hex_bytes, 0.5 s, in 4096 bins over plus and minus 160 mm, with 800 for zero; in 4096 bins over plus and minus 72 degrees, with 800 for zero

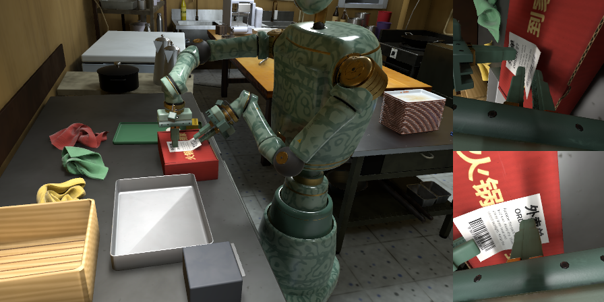R -157 550 1109, -1 100 0, -96 -1 -27, 0. L -76 539 1132, -78 58 -22, 56 81 17, 12. Base. Camera 637, 2 46 89, 100 -4 0

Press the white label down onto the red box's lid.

800800800800800800FFF8058427627908007FCE3D800800800
